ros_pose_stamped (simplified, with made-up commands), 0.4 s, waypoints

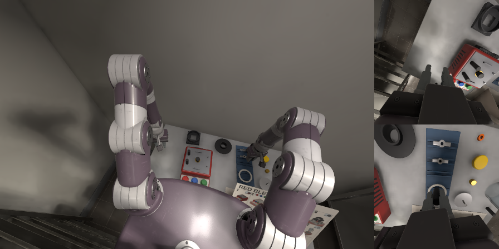R 444 -253 145, 0 -1 -100, 36 -93 1, 17. L 333 262 251, 0 0 -100, 35 -94 0, 28. Base. Camera 14 20 961, 57 16 -81, 28 -96 0
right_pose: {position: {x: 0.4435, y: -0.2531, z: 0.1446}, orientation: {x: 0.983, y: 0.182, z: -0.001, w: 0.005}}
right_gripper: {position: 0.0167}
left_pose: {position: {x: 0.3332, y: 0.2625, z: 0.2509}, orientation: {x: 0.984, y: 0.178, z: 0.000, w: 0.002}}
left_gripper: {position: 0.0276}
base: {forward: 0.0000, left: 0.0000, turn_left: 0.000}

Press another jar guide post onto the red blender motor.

right_pose: {position: {x: 0.4106, y: -0.0982, z: 0.1778}, orientation: {x: 0.983, y: 0.182, z: -0.003, w: 0.000}}
right_gripper: {position: 0.0000}
left_pose: {position: {x: 0.3333, y: 0.2629, z: 0.2508}, orientation: {x: 0.984, y: 0.178, z: -0.001, w: 0.002}}
